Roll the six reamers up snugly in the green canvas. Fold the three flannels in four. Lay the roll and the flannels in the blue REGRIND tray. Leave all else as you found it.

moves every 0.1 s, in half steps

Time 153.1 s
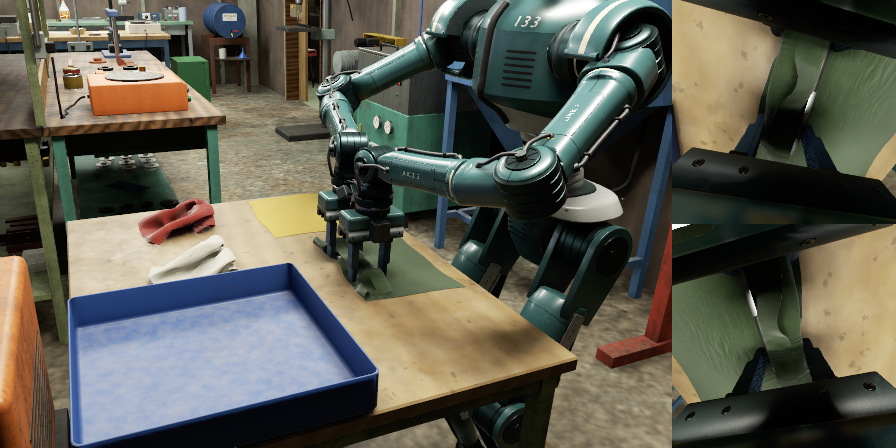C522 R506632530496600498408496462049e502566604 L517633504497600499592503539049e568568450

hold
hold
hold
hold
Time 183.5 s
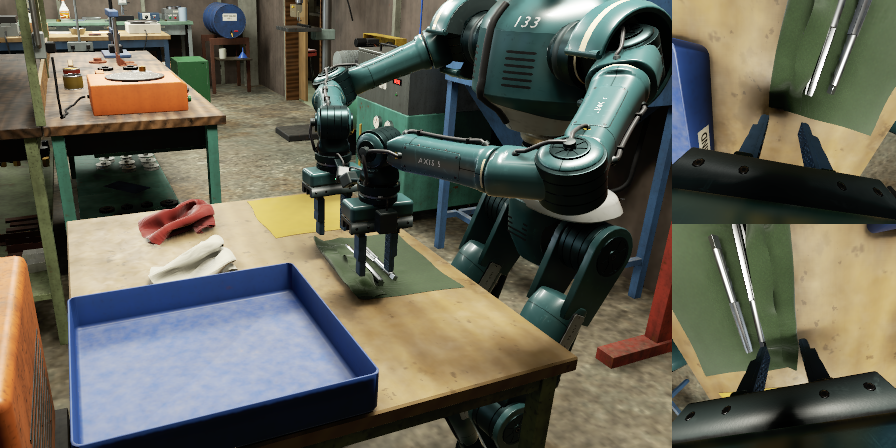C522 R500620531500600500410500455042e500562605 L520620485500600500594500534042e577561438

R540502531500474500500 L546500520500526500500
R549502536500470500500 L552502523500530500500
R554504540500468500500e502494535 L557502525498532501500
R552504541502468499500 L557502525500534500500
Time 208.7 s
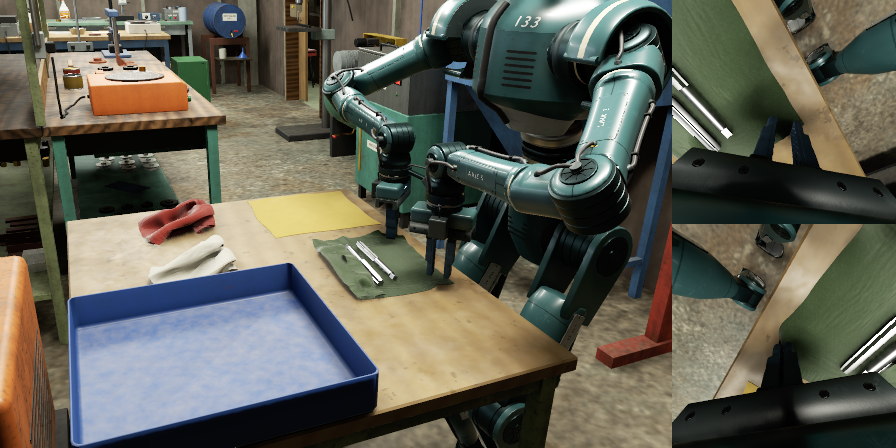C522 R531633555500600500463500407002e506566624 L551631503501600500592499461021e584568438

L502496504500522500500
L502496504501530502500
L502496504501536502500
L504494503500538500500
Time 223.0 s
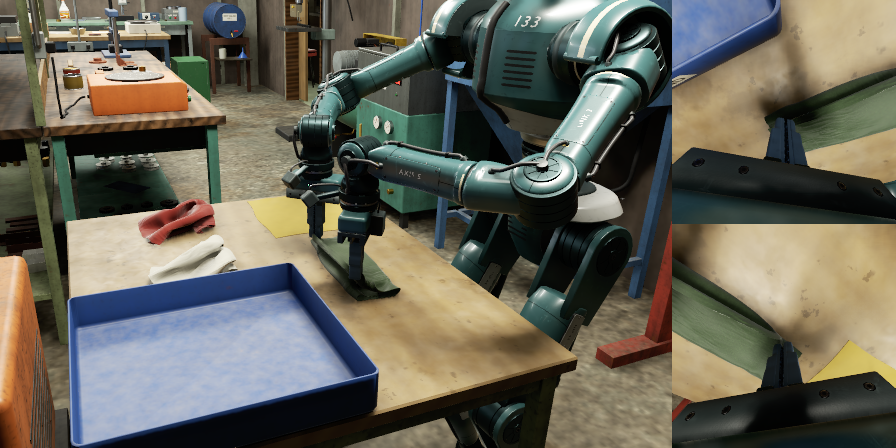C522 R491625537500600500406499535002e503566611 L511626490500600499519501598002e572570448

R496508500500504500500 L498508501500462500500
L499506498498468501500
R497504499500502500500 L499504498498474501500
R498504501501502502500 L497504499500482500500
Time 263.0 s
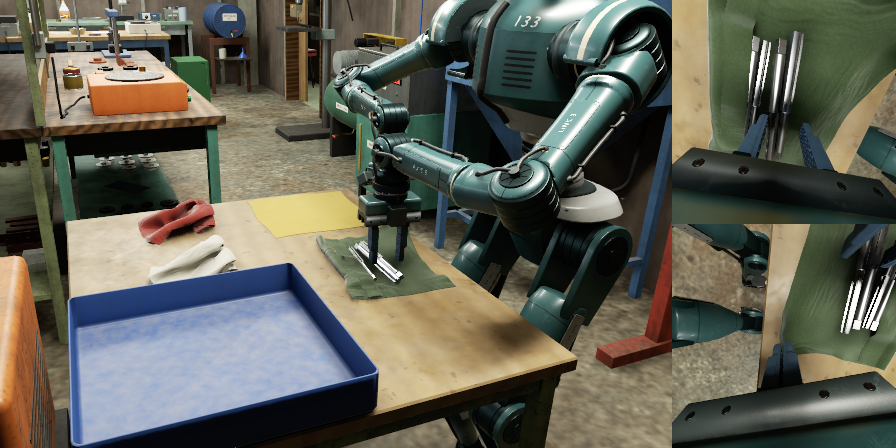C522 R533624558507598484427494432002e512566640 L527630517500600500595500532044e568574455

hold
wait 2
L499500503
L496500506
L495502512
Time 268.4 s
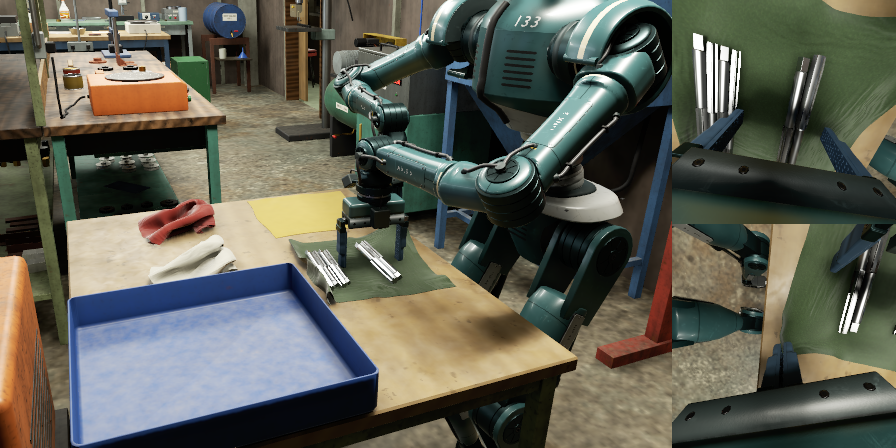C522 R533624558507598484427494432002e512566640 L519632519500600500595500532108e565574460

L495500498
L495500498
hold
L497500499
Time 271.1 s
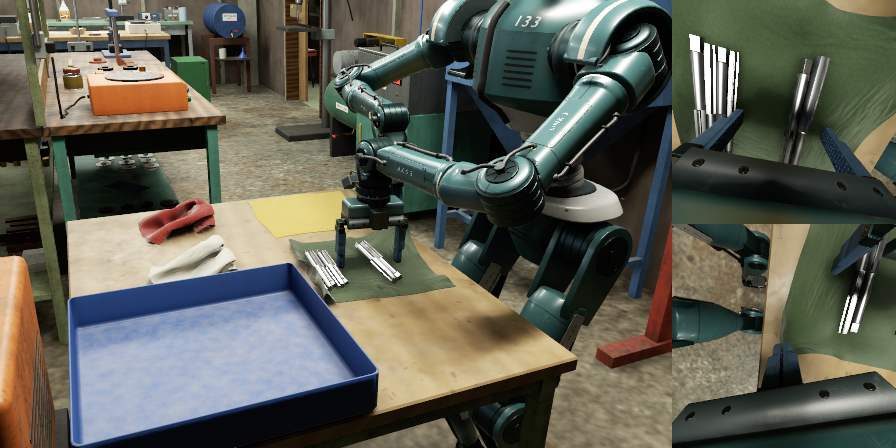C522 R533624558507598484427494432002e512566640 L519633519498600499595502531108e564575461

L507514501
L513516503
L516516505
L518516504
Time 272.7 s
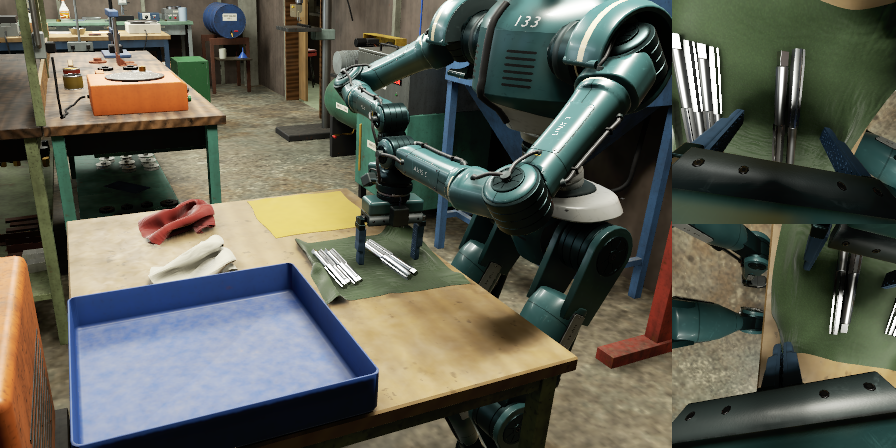C522 R533624558507598484427494432002e512566640 L528633523497600499595503532106e567577460

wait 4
L509516500
L512516501
L515516504
L518518504
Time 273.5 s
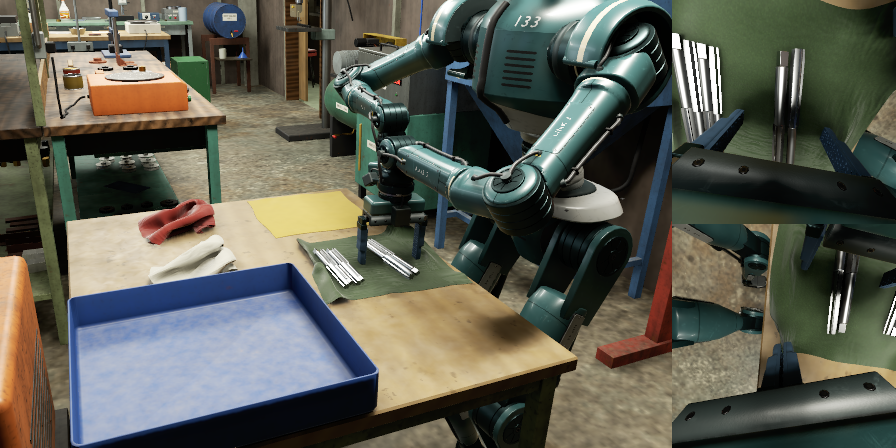C522 R533624558507598484427494432002e512566640 L529633523497600499595503532107e568577460

L518518504
L518518504
L520516504
L521516505
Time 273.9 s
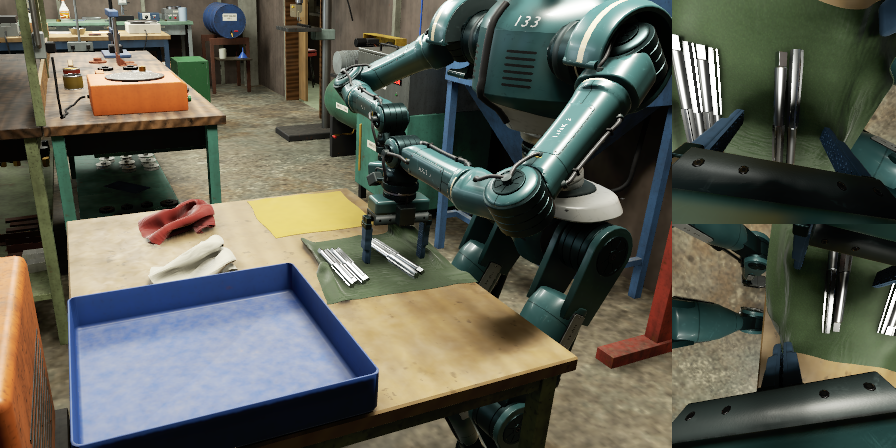C522 R533624558507598484427494432002e512566640 L532633525497600499595503532107e568578460

L518518504
L516518505
L514516502
L512516501
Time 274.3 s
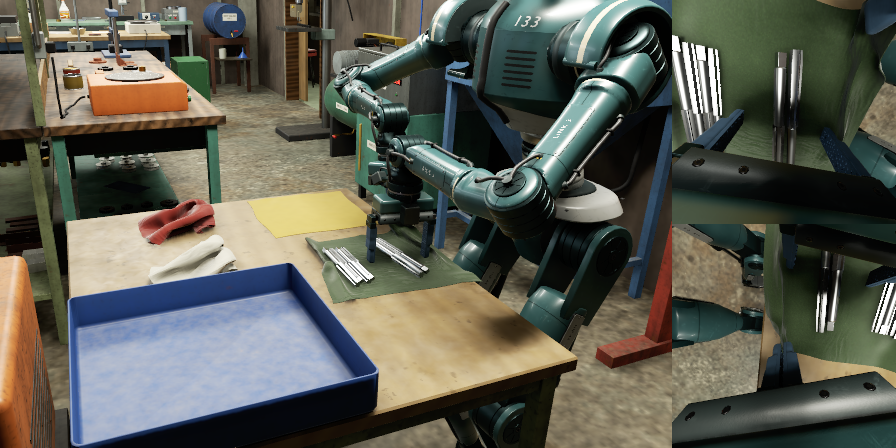C522 R533624558507598484427494432002e512566640 L534633526497600499595503532107e569579460

hold
hold
L502506499498500501497
L504510500
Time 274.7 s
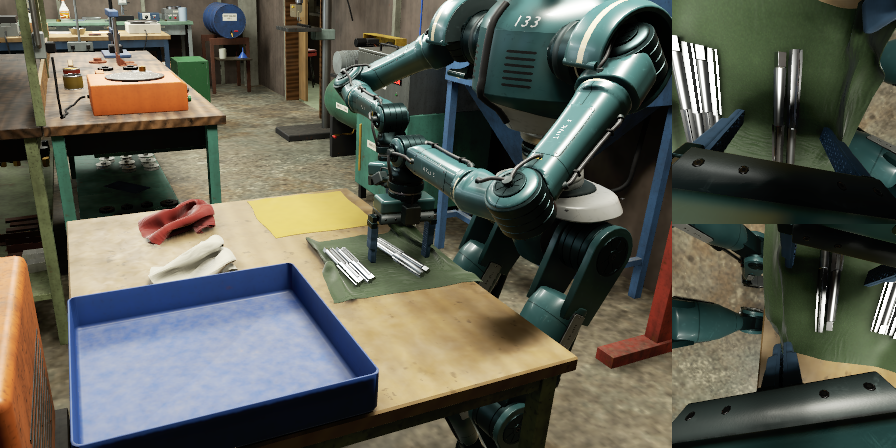C522 R533624558507598484427494432002e512566640 L534633526498600499595502532103e569579460

L504502498497498504500
L504494498499498503500
L499484498500496500500
L495476498
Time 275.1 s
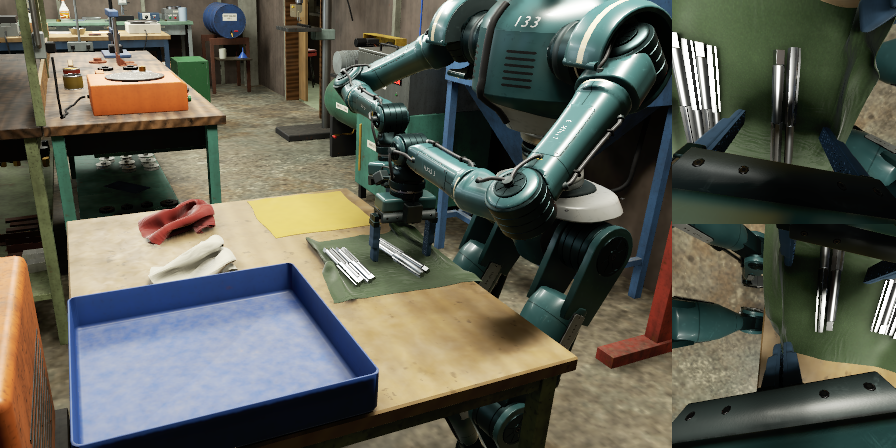C522 R533624558507598484427494432002e512566640 L535632525498600499594502533104e569579460

L487478496500496500500
L476482492500496500500
L464484487502496499500
L461488484502496499500
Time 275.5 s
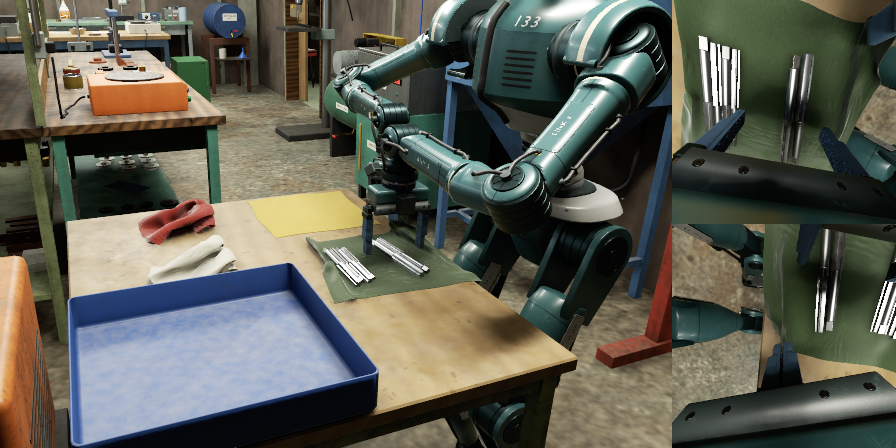C522 R533624558507598484427494432002e512566640 L531628524498600499593502536104e567576460

L456492484500496500500
L456496484
L456498484500498500500
L456500484500498500500
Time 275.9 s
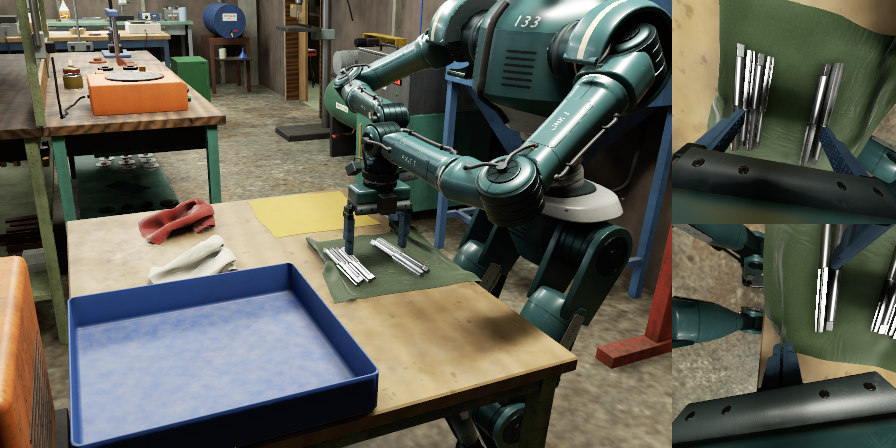C522 R533624558507598484427494432002e512566640 L521626520499600499592501538104e564574460

L459500485
L462502486500498500500
L473502491
L487500496
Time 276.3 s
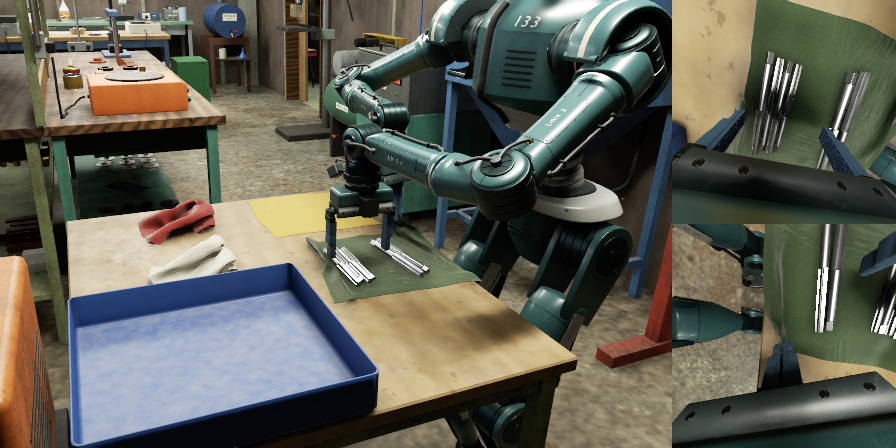C522 R533624558507598484427494432002e512566640 L513626517499600499592501539104e562572461

hold
L499500498
hold
hold
L497502499500500500460
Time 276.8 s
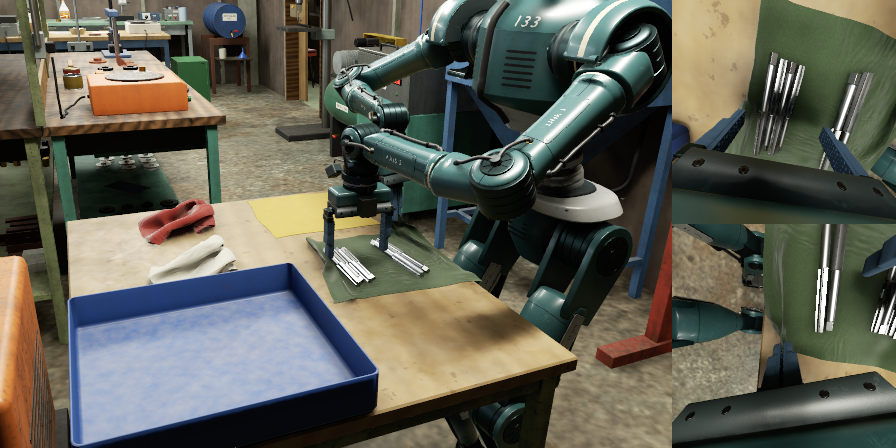C522 R533624558507598484427494432002e512566640 L512626517499600499592501539104e562572461

L496504496500500500460
L494506492500500500462
L490508489
L491512491501500497500
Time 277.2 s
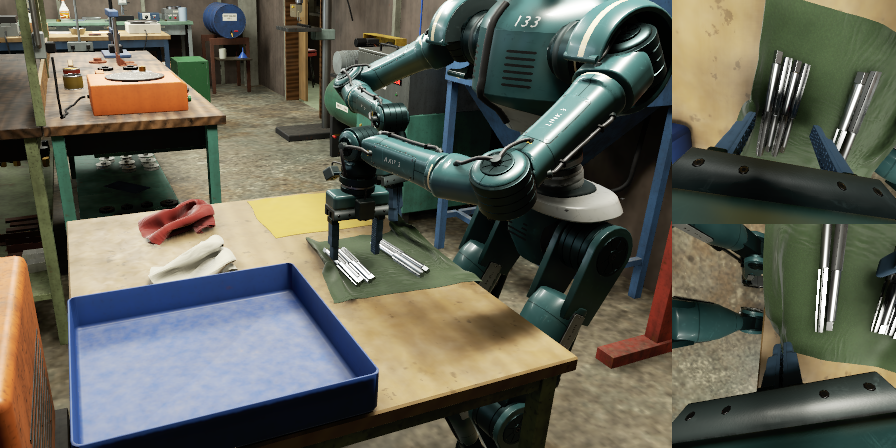C522 R533624558507598484427494432002e512566640 L511628515499600499592501539071e562572461

L496516496
L500518500500500500500
L503518501
L503514501
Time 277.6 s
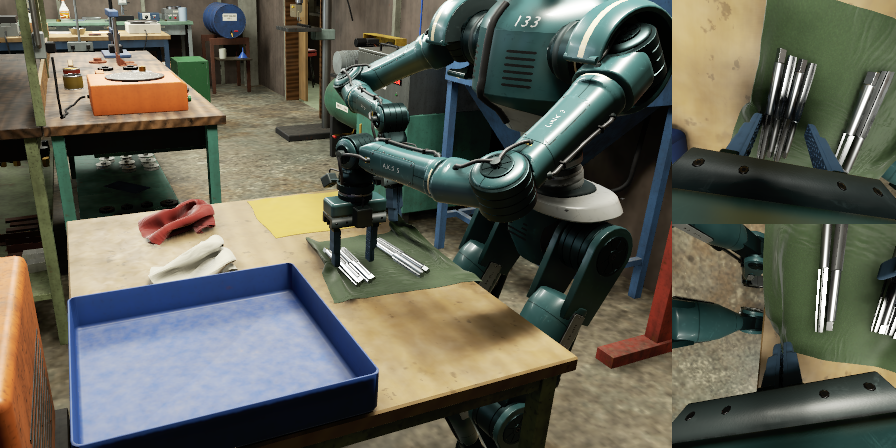C522 R533624558507598484427494432002e512566640 L511631515500600500592501539060e562573462

L508510503
L511506504
L513502504
L514502506
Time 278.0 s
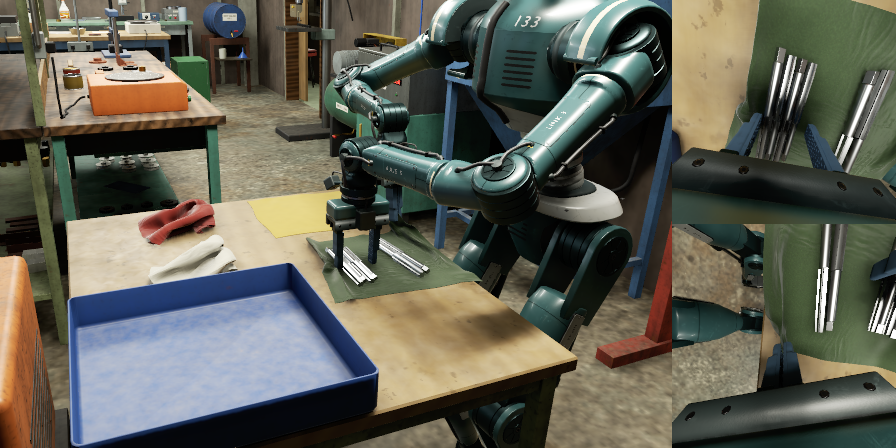C522 R533624558507598484427494432002e512566640 L512632515499600499592501539061e563574462

L514502506
L514502506
L514500506
L513500504
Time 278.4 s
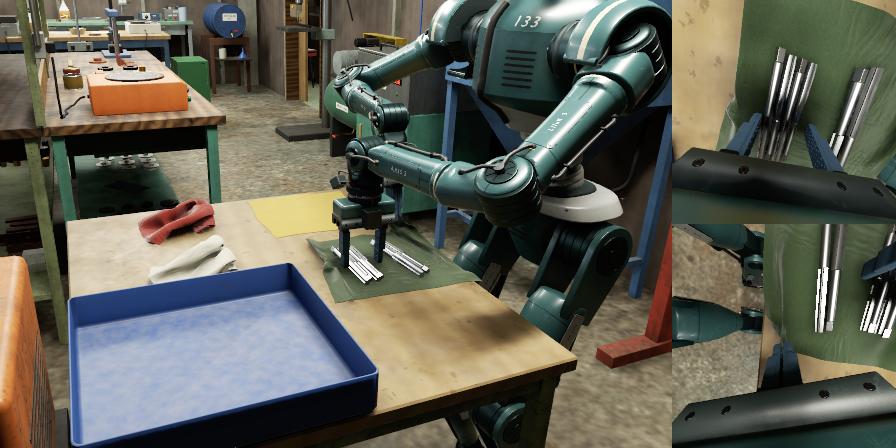C522 R533624558507598484427494432002e512566640 L515632517499600499592501539061e564575461

L512502505
L509502504
L505500502
hold
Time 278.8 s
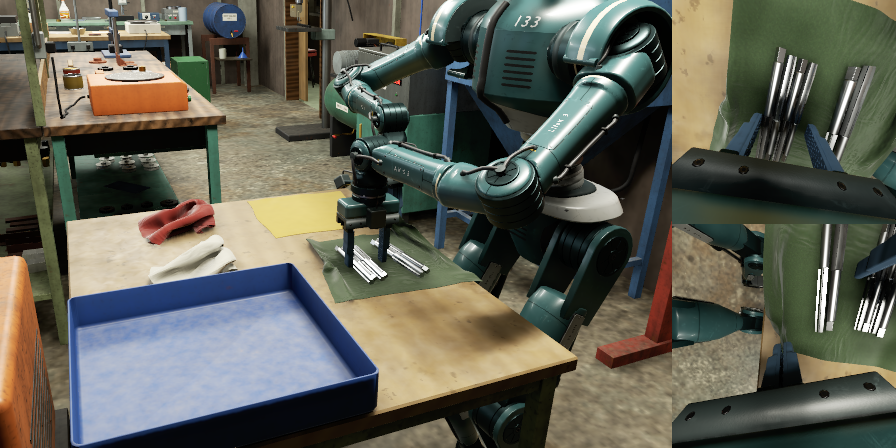C522 R533624558507598484427494432002e512566640 L517632518499600499592501539061e565575461

L502500499
hold
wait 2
L500498500
L500496500
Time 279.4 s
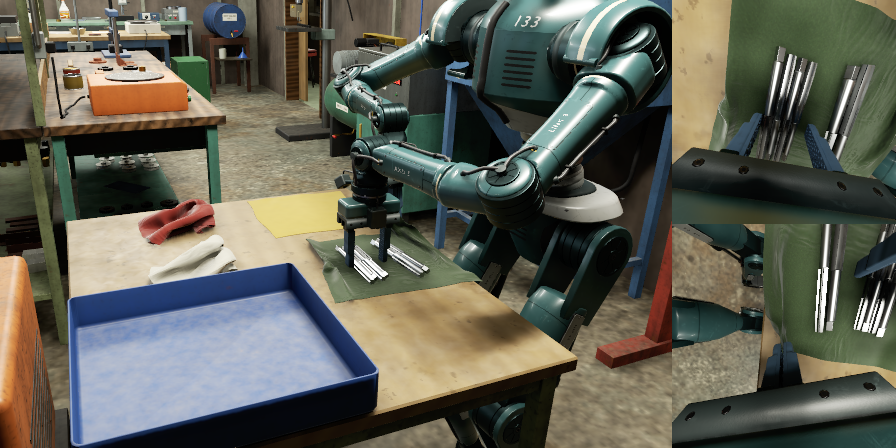C522 R533624558507598484427494432002e512566640 L517632518500600499592500539061e565575461

L498488501
L497482499
L503480501502498499500
L511480504
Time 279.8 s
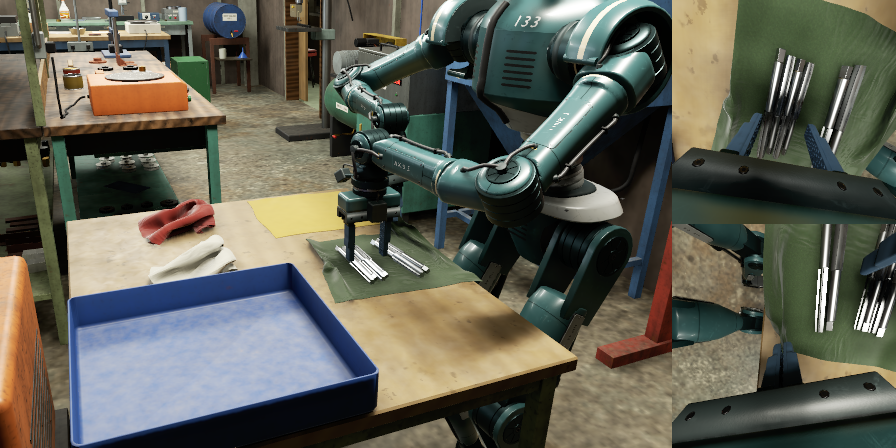C522 R533624558507598484427494432002e512566640 L517629518500600500592500540060e564574460

L523482506500496500500
L534486510500496500500
L540492513500496500500
L543496514500494500500
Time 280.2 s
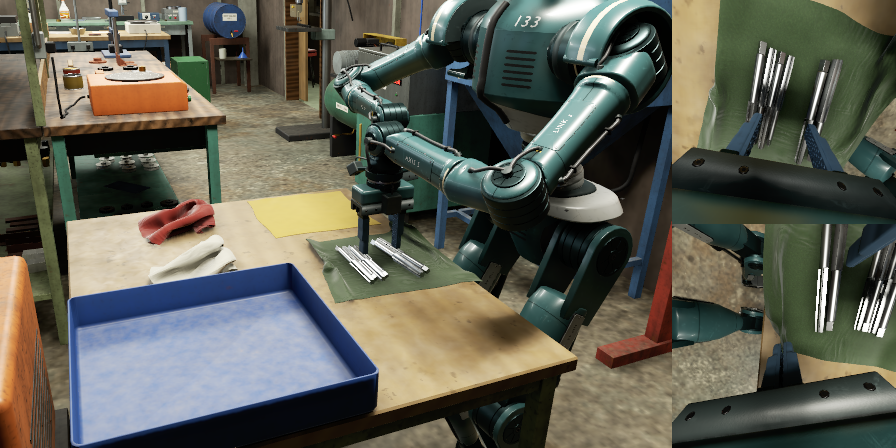C522 R533624558507598484427494432002e512566640 L524626520500600500591500542060e566575459

L543502514500494500500e511508495
L543504514500494500500
L540506513500494500500
L535506512
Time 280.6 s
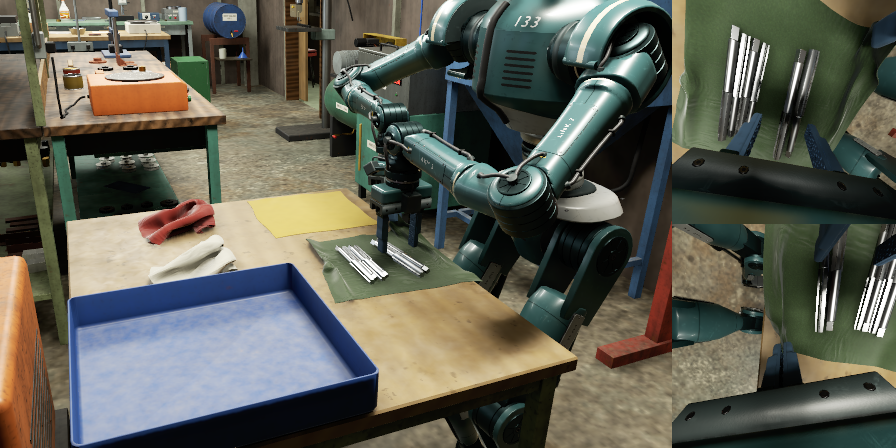C522 R533624558507598484427494432002e512566640 L534627523500600500588500547060e569577458

L524504508500498500500
L513502504
hold
hold
hold
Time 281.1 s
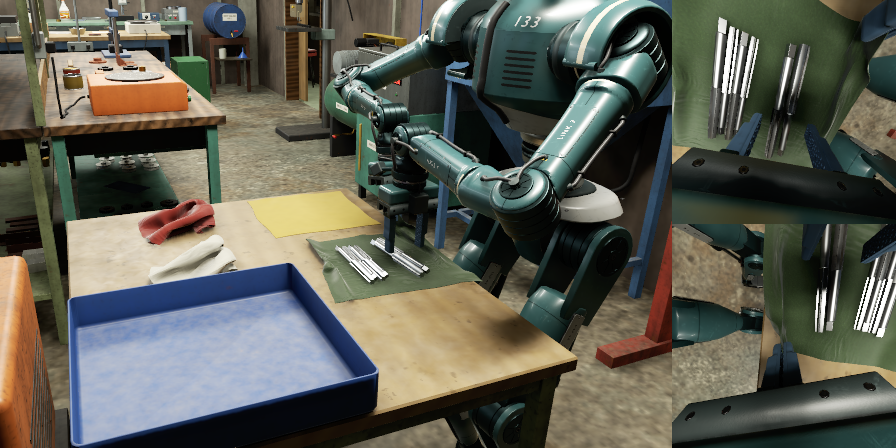C522 R533624558507598484427494432002e512566640 L536627524500600500588500547060e570579458

L500502500499498498484
L500504500
L500508500
L500512500
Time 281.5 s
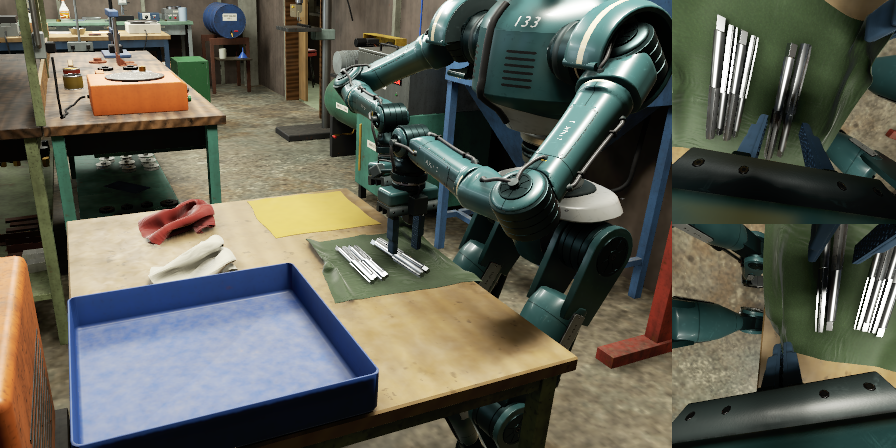C522 R533624558507598484427494432002e512566640 L536628524500600499588500548044e570579458

L500514500
L500514500502498499500
L499514498
L499514498
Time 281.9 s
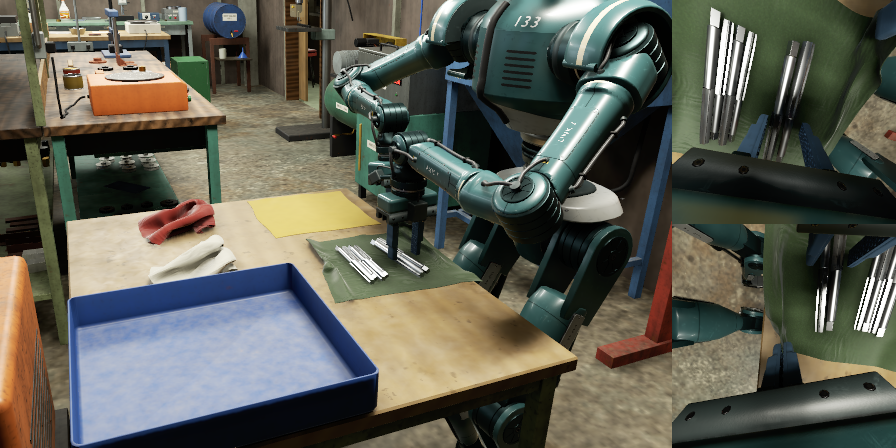C522 R533624558507598484427494432002e512566640 L536631524501600500587499549044e571580459

L500510500
L498506501
hold
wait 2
L502500499500500500492
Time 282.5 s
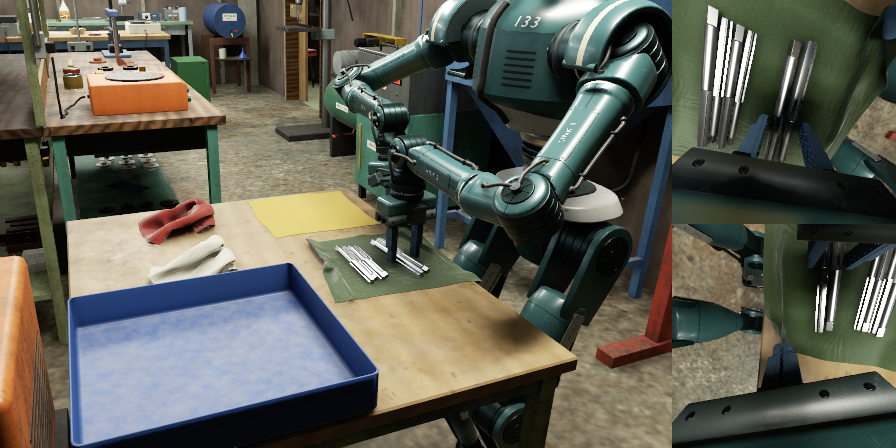C522 R533624558507598484427494432002e512566640 L536632524501600500587499549044e571580459

hold
hold
L500500500500500500492
hold
